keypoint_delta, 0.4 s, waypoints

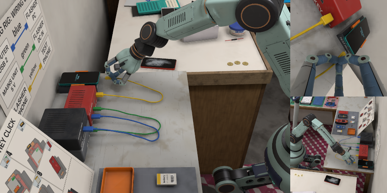R -160 701 882, -66 75 8, -31 -37 88, 0, tips 0 -9 133, 5 3 131, -8 6 133. Camera 1535, -3 67 74, 100 5 0

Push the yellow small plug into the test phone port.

R492499502496498500498501492t500508495i492495494m510493492
